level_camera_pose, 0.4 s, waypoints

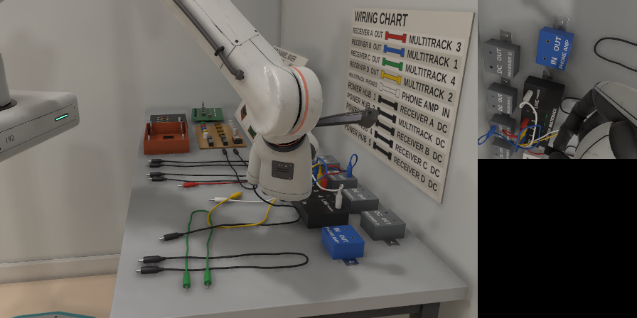R 120 274 786, 23 8 97, -10 99 -6, 0, tips 25 54 155, 26 80 157, 9 64 89, -15 61 79, -32 59 72. Base. Camera 422, 0 34 94, 100 0 0
R530568447523508597490599494000t500500500i500500500m500500500r500500500l500500500 B500500500

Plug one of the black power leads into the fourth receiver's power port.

R538569442567498574474593525000t501510495i502490495r501500500l501500501
